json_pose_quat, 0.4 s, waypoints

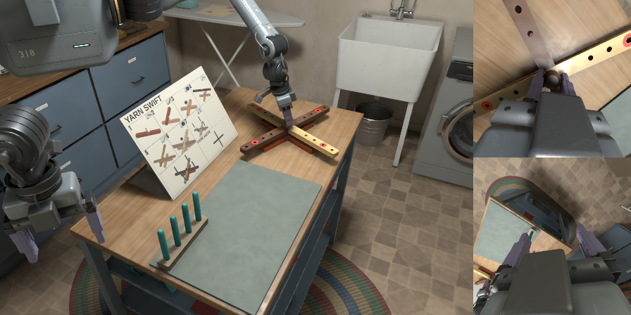R 660 -10 330, 0 0 -100, 0 -100 0, 94. L 98 701 80, 9 26 -96, 96 -29 1, 34. Base. Camera 1119 132 789, -75 26 -61, 35 94 -3
{"right": {"position": [0.660, -0.010, 0.330], "rotation": [0.000, -1.000, 0.000, 0.000], "gripper": 0.094}, "left": {"position": [0.098, 0.701, 0.080], "rotation": [0.080, -0.796, -0.589, -0.116], "gripper": 0.034}, "base": [0.000, 0.000, 0.000]}

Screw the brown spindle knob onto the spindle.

{"left": {"position": [0.098, 0.701, 0.074], "gripper": 0.000}}
